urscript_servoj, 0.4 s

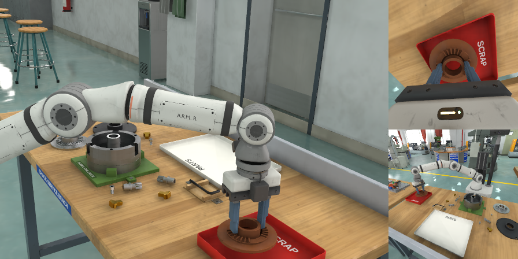R joints 38 55 41 -1 84 -117, 625 -451 71, 0 -1 -100, 98 -19 0, 53. Torso joints 347. Camera 98 -1075 580, 49 80 -35, 86 -51 4
servoj([0.6712, 0.9591, 0.7158, -0.0091, 1.4618, -2.0507])
rq_move(133)
set_torso([0.347])

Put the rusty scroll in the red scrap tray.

servoj([0.6714, 0.9612, 0.8020, -0.0095, 1.3740, -2.0498])
rq_move(156)
